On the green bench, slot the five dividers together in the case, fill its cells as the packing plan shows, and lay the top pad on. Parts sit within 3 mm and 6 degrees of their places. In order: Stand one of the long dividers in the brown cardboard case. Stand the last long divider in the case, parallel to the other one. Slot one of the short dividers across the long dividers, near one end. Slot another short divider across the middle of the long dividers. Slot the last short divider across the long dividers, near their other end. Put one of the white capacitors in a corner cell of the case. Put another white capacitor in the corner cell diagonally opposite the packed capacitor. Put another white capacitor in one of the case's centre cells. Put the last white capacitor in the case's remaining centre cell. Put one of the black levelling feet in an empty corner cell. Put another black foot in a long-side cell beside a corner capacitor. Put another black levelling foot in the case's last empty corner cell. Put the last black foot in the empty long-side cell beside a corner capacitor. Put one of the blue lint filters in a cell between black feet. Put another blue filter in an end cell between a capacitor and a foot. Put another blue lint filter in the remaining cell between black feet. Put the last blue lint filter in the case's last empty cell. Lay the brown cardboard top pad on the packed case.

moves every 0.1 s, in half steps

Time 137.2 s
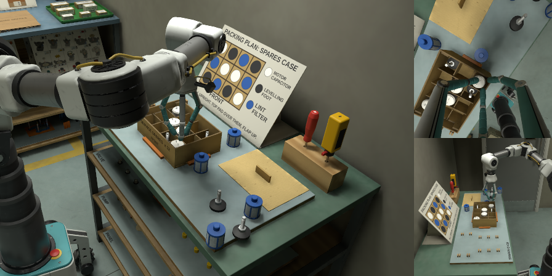C536 R497662480500600500419500442023t500482700i516509699m484509700e468585396

R569504387e460528433
R570502388
R568502389
R568504390
R567504391
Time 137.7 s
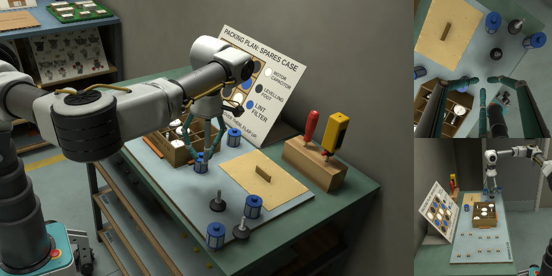C536 R513663455500600500419500441023t500482700i516509699m484509700e460591383

R561504399
R545512426
R526520455
R510518482
hold
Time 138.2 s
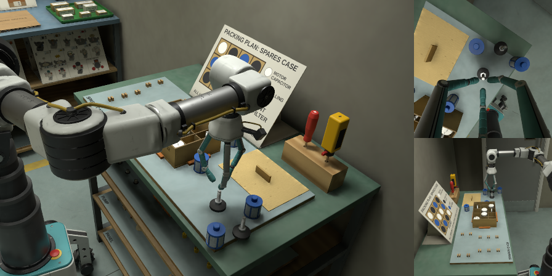C536 R523667439500600500419500441023t500482700i516509699m484509700e457595379

R499500501
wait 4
R497496503
hold
hold
R497510503501500499500e499500499
